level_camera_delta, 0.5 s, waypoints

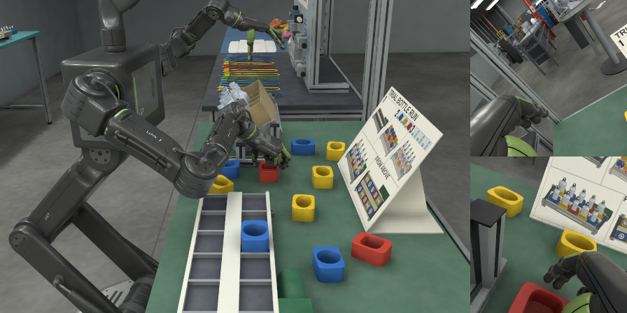R 95 605 1360, 4 95 32, 99 0 -11, 68, tips 15 5 124, 24 88 126, 6 89 126, -10 40 66, -21 39 59. L 100 317 1653, 31 95 4, -94 31 -12, 96, tips 15 12 123, 21 -106 124, 4 -106 125, -13 -107 122, -28 -104 102. Base. Camera 654, -1 39 92, 100 2 0

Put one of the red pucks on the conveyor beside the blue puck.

R500517500500499500499t500499500i500500500m500500500r500500500l500500499 L500500500
